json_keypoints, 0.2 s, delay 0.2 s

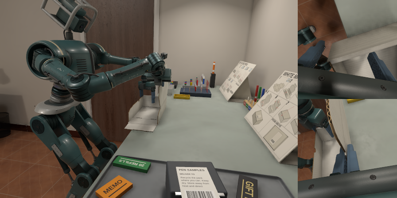R 561 -46 990, 1 81 -58, 100 0 1, 3. L 443 147 844, 6 -2 -100, 85 -52 6, 91. Base. Camera 699 -957 1165, -21 94 -27, 98 22 1
{"right": {"points": [559.4, -143.6, 1060.0, 549.4, -45.8, 990.3, 571.9, -45.9, 990.6]}, "left": {"points": [436.0, 149.5, 963.8, 490.0, 118.5, 847.3, 395.9, 176.4, 840.8]}, "base": [0.0, 0.0, 0.000]}

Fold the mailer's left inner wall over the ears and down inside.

{"right": {"points": [560.3, -142.6, 1053.6, 550.6, -45.2, 983.4, 570.6, -45.2, 983.5]}, "left": {"points": [452.9, 158.2, 961.4, 489.7, 119.4, 843.0, 424.7, 194.5, 839.9]}}
